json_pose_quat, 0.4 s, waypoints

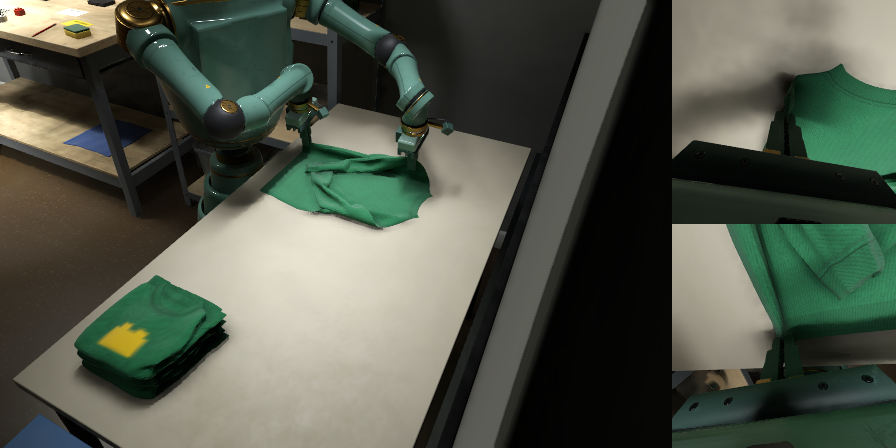R 245 109 43, -7 19 -98, 35 -92 -20, 4. L 553 233 52, -6 18 -98, 34 -92 -20, 3. Base. Camera 1246 -690 763, -57 53 -63, 67 74 1
{"right": {"position": [0.245, 0.109, 0.043], "rotation": [0.100, -0.979, -0.178, 0.016], "gripper": 0.004}, "left": {"position": [0.553, 0.233, 0.052], "rotation": [0.097, -0.979, -0.177, 0.015], "gripper": 0.003}, "base": [0.000, 0.000, 0.000]}

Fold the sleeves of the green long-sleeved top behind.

{"right": {"position": [0.246, 0.103, 0.044], "rotation": [0.119, -0.977, -0.178, 0.020], "gripper": 0.000}, "left": {"position": [0.557, 0.225, 0.054], "rotation": [0.121, -0.977, -0.177, 0.016], "gripper": 0.000}}
